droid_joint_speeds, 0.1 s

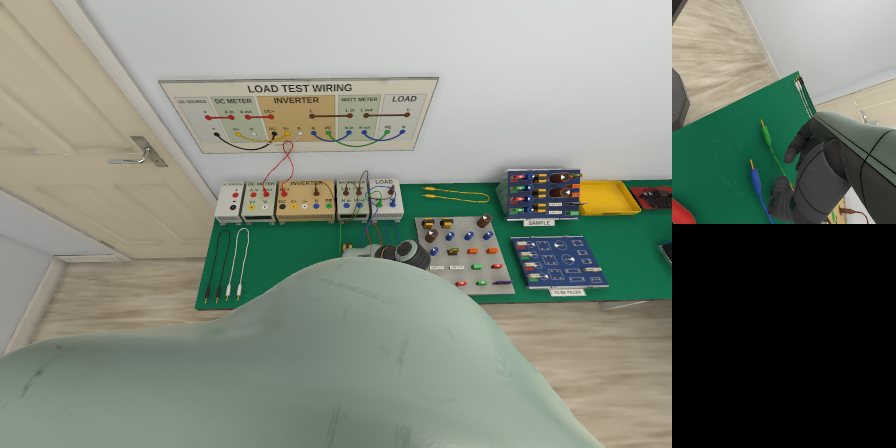R joints 19 -9 110 45 -107 -129, 405 40 63, 39 17 -91, -39 92 0, 11, tips 22 35 129, 23 78 131, 8 53 90, -14 48 80. Torso joints 741. Base. Head 15 61. Camera 93 17 903, 46 12 -88, 26 -97 0

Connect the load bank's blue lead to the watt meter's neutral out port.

[-0.04, 0.10, -0.42, -0.09, 0.16, -0.32, 0.91, 0.000, 0.000, 0.000, 0.000, 0.000, 0.000, 0.000, 0.000, 0.000, 0.000, 0.000, 0.000, 0.000, 0.000, 0.000, 0.00, 0.00, 0.00]
